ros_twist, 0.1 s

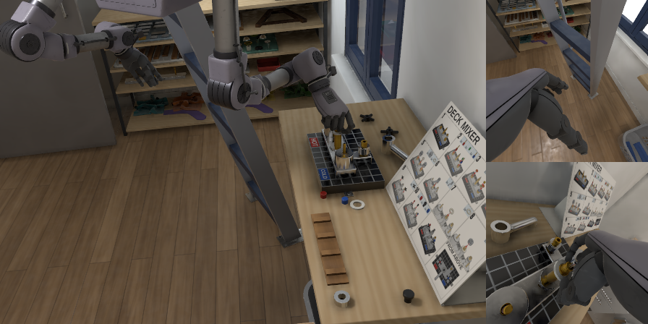R 288 -367 119, 0 0 -100, -36 -93 0, 18, tips 15 23 108, 23 69 110, 5 45 65, -12 42 57, -28 40 52. L 158 250 219, 9 -53 -84, -70 -63 33, 96, tips 15 12 123, 26 -105 124, 5 -106 125, -16 -106 122, -40 -102 103. Base. Camera -828 -941 867, 63 54 -56, 60 -80 -10

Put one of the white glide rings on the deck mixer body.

right_twist: {linear: {x: 0.000, y: 0.000, z: 0.000}, angular: {x: 0.00, y: 0.00, z: 0.00}}
right_gripper: {position: 0.003}
right_thumb: {thumb_x: 0.000, thumb_y: 0.000, thumb_z: 0.000}
right_index: {index_x: 0.000, index_y: 0.000, index_z: 0.000}
right_middle: {middle_x: 0.000, middle_y: 0.000, middle_z: 0.000}
right_ring: {ring_x: 0.000, ring_y: 0.000, ring_z: 0.000}
right_little: {little_x: 0.000, little_y: 0.000, little_z: 0.000}
left_twist: {linear: {x: 0.000, y: 0.000, z: 0.000}, angular: {x: 0.00, y: 0.00, z: 0.00}}
left_gripper: {position: 0.096}
left_thumb: {thumb_x: 0.000, thumb_y: 0.000, thumb_z: 0.000}
left_index: {index_x: 0.000, index_y: 0.000, index_z: 0.000}
left_middle: {middle_x: 0.000, middle_y: 0.000, middle_z: 0.000}
left_ring: {ring_x: 0.000, ring_y: 0.000, ring_z: 0.000}
left_little: {little_x: 0.000, little_y: 0.000, little_z: 0.000}
cmd_vel: {linear: {x: 0.000, y: 0.000}, angular: {z: 0.00}}
